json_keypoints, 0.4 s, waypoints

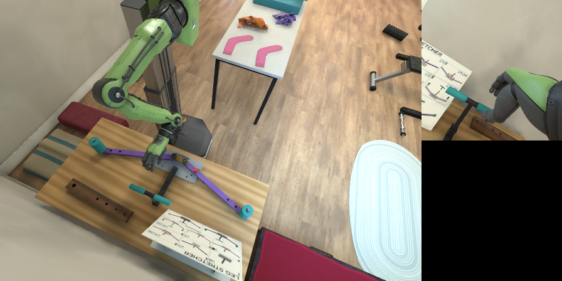R 146 -589 292, -6 -56 -82, -12 -82 57, 47, tips 15 16 124, 21 77 125, 4 77 126, -12 77 121. Base. Camera 439 -843 1139, -10 47 -88, 95 30 5
{"arm": {"points": [153.5, -521.9, 390.5, 150.0, -562.1, 272.7, 141.8, -616.5, 310.4], "thumb": [14.9, 15.8, 124.3], "index": [20.6, 77.5, 125.0], "middle": [4.2, 77.2, 125.7], "ring": [-12.3, 77.3, 121.2]}, "base": [0.0, 0.0, 0.000]}

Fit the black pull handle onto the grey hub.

{"arm": {"points": [151.0, -507.5, 394.6, 147.4, -547.4, 276.7, 139.2, -601.5, 313.8], "thumb": [15.0, 15.9, 124.3], "index": [20.5, 77.2, 125.3], "middle": [4.2, 76.9, 125.6], "ring": [-12.3, 77.4, 121.2]}}
